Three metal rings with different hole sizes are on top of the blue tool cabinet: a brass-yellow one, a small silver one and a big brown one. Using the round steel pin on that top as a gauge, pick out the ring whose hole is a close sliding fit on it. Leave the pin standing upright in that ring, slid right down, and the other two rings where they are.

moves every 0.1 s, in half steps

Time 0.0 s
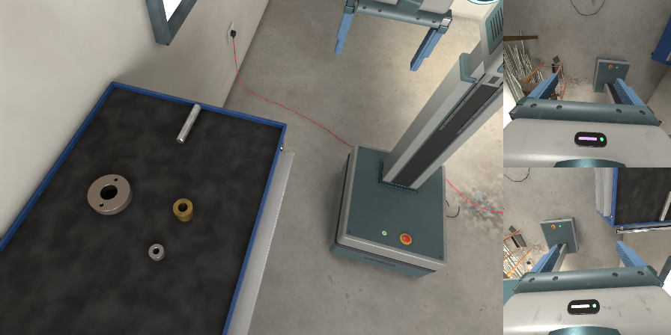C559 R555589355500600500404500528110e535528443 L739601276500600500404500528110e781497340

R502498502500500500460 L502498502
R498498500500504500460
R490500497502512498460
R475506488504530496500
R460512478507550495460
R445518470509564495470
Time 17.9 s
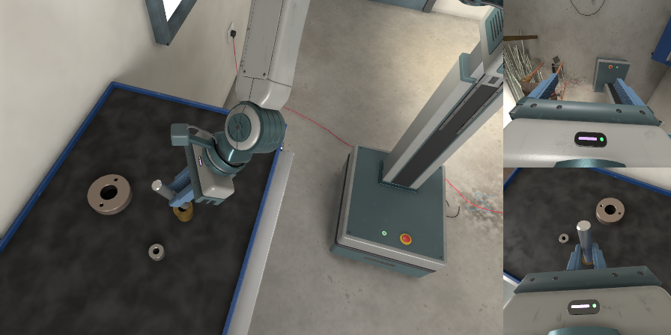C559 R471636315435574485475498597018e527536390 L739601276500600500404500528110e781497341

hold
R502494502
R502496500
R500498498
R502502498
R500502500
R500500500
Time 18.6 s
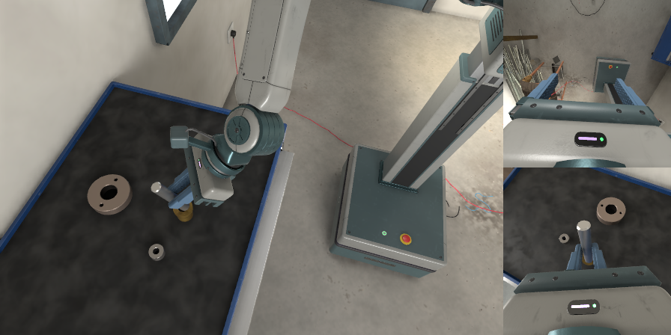C559 R470636314435575485475498597018e527536388 L739601276500600500404500528110e781497341

R498496502
R496494500500500502500
R498494502497500508500
R502494502496500518500
R508494503493500525500
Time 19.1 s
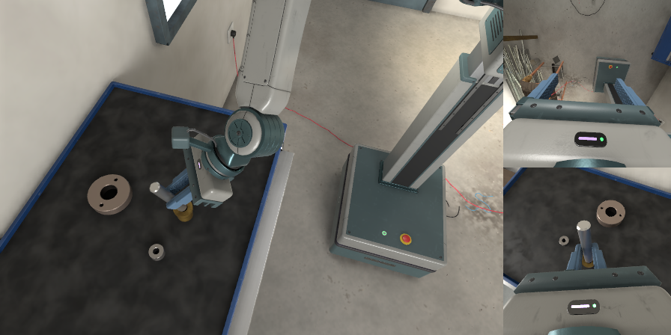C559 R469637314433572484476498597018e527536388 L739601276500600500404500528110e781497341

R512494503493500529500
R512494503493500529500
R514496505493500527500
R514498505493500525500
R512498503493500525500
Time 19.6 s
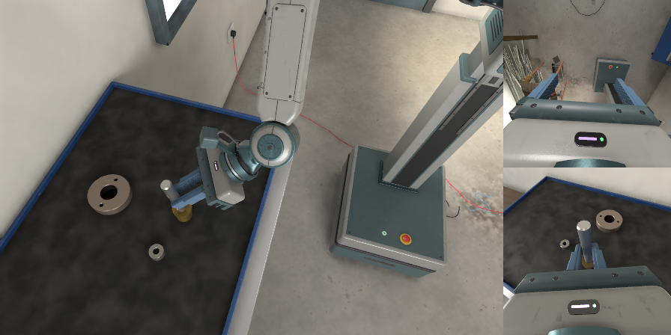C559 R471637315420556482476498597018e527538385 L739601276500600500404500528110e781497341

R512502503494498522500
R510502503494498518500
R508506503497500512500
R506506503497500508500
R504508502
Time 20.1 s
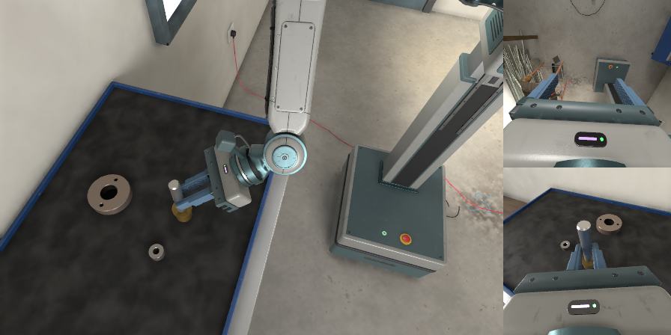C559 R473638315414547480476498597018e528539381 L739601276500600500404500528110e781497341

R502512502
R502516502
R500520502
R498500500500500500500
R498500502500500496500
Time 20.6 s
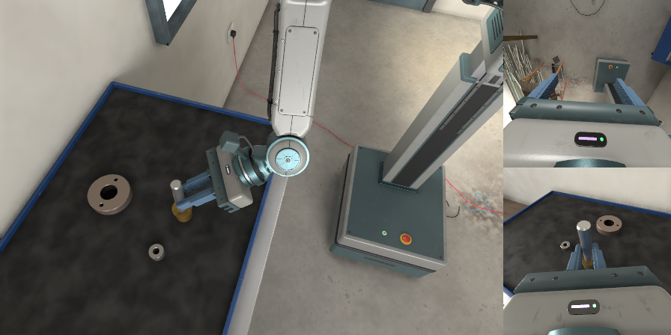C559 R473638315413545479476498597018e528540379 L740601276500600500404500528110e781497340

hold
R500500502
hold
hold
hold
R500500502500500496500
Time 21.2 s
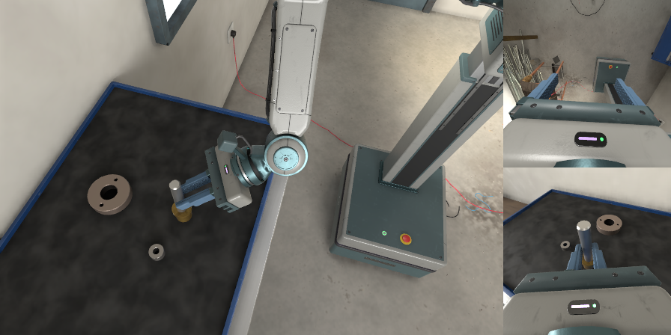C559 R473638315414546480476498597018e528540380 L739601276500600500404500528110e781497340

R500502502499500494500
R500504504499500492500
R500504504499500492500
R500500504499500494500
R500498502
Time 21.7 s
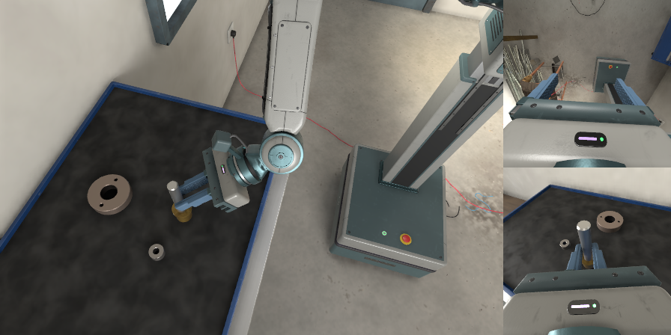C559 R472639315416550479476500597018e527540382 L739601276500600500404500528110e781497341

R502500502
R502502502
R502504502
R502506502
R502504502
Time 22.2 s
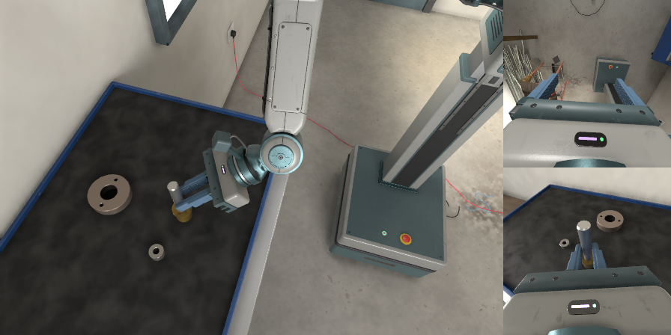C559 R472640315416550479476500597018e527540382 L739601276500600500404500528110e781497340

R502502502500500500500
hold
R502498502
R502498502
R502500502
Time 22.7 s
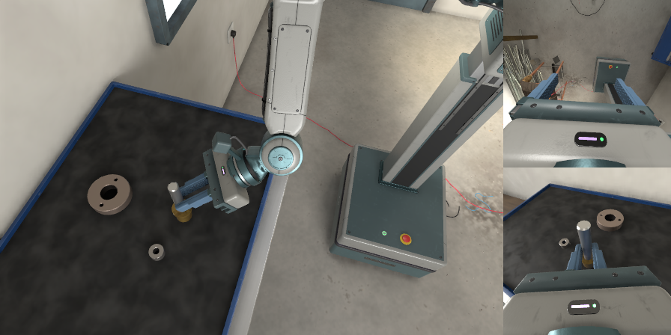C559 R472641315416550479476500597018e527541381 L739601276500600500404500528110e781497341

hold
hold
hold
hold
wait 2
R502498502
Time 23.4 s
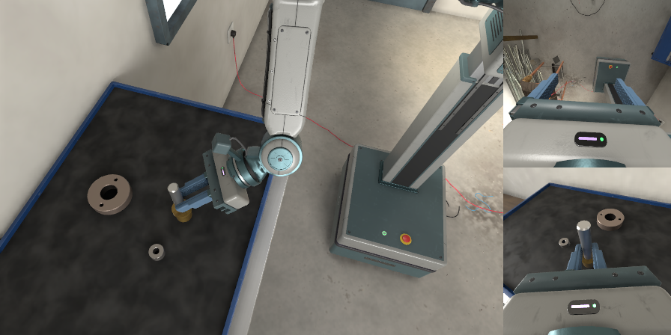C559 R472641315416550479476500597018e527541381 L739601276500600500404500528110e781497341

R502502502
R502506502
R502510500
R502510500
R502510500
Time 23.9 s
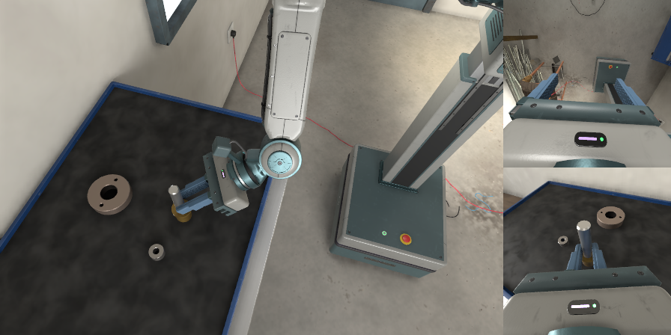C559 R472643315416550479476500597018e527542379 L739601276500600500404500528110e781497341

R502508500
R502508502
hold
hold
hold
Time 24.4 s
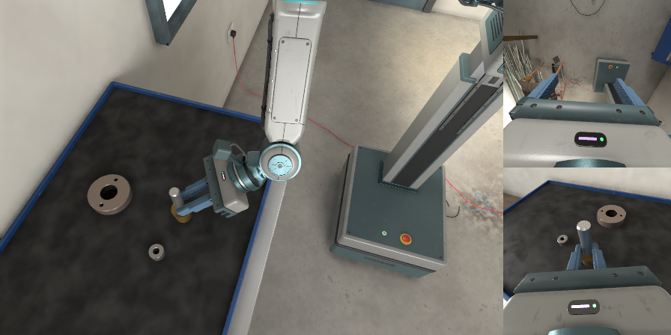C559 R472645315416550479476500597018e527543377 L739601276500600500404500528110e781497341

hold
R502500502500500498526
hold
hold
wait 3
R508492505
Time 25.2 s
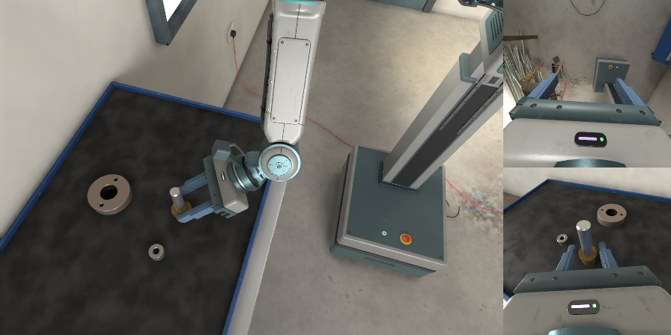C559 R472645315416550479476500597044e527543377 L739601276500600500404500528110e781497341

R519484508
R537470514
R559452518
R574440521
R580438524
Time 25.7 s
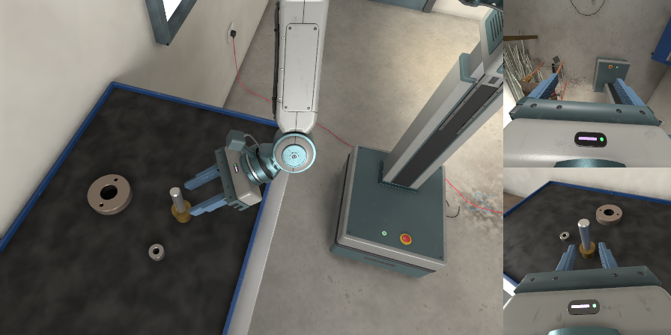C559 R478641316416550479476500597044e527539383 L739601276500600500404500528110e781497341

R572444521
R553460515
R533474509
hold
hold
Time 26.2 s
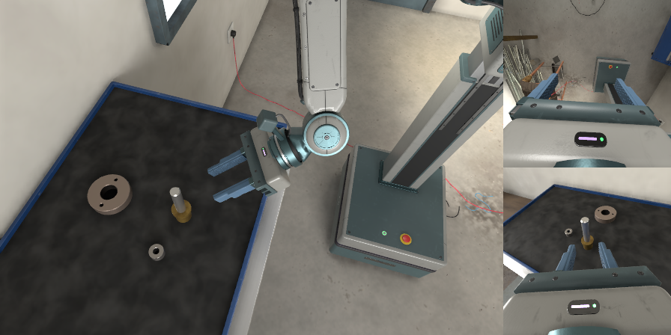C559 R489632319416550479476501597044e528534388 L739601276500600500404500528110e781497340

hold
hold
hold
hold
hold
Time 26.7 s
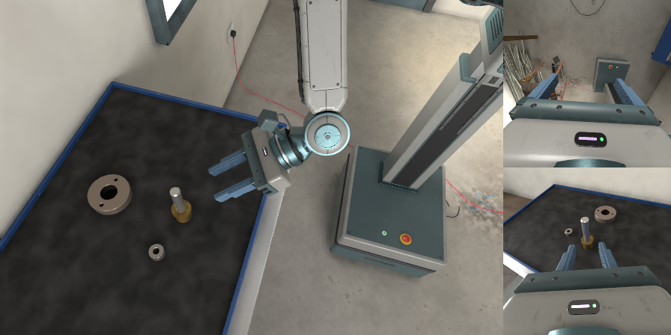C559 R489632319416550479476500597044e528534388 L739601276500600500404500528110e781497340

R500498502
hold
R500498502
hold
hold
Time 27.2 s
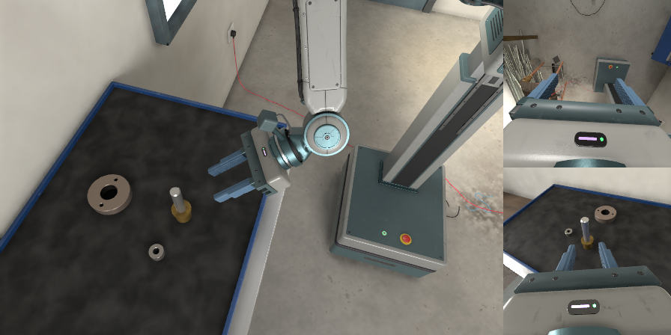C559 R489632319416550479476500597044e528534388 L739601276500600500404500528110e781497340

hold
hold
hold
hold
hold
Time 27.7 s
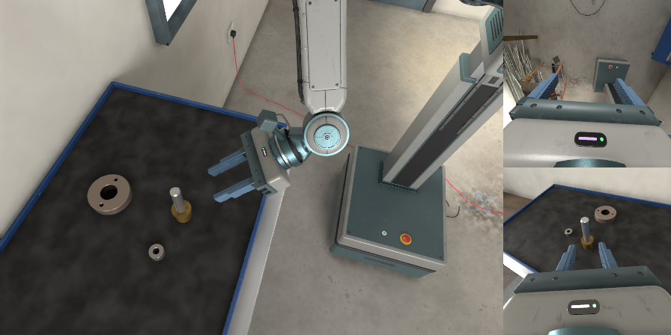C559 R489632319416550479476500597044e528534388 L739601276500600500404500528110e781497340

done
